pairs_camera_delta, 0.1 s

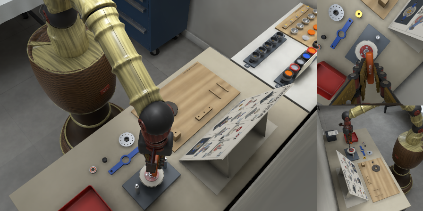R -10 186 885, -2 57 82, 100 9 -4, 15. Base. Camera 1039, 1 -56 -83

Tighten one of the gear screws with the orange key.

position x=-1 y=+2 z=+3 rotation rx=+0.0 ry=-1.5 rz=-2.1 grip=-15
